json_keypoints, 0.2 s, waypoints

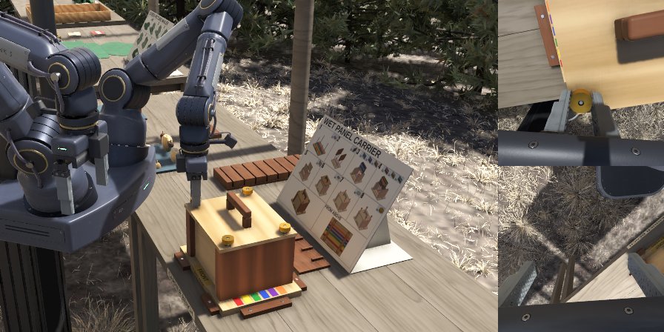R 269 -372 1141, 0 0 -100, 0 100 0, 110. L 334 8 954, 0 0 -100, 43 -90 0, 24. Base. Camera 800 -1221 1629, -24 88 -41, 96 27 2
{"right": {"points": [269.4, -372.5, 1260.7, 269.1, -437.4, 1140.7, 269.1, -307.4, 1140.8]}, "left": {"points": [334.0, 8.9, 1073.6, 343.4, -11.4, 953.7, 324.3, 28.3, 953.6]}, "base": [0.0, 0.0, 0.000]}

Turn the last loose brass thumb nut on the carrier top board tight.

{"right": {"points": [269.5, -372.0, 1261.0, 269.2, -437.1, 1141.0, 269.2, -307.1, 1140.9]}, "left": {"points": [334.2, 8.6, 1073.1, 333.0, -1.6, 953.1, 334.4, 18.4, 953.1]}, "base": [0.0, 0.1, 0.000]}
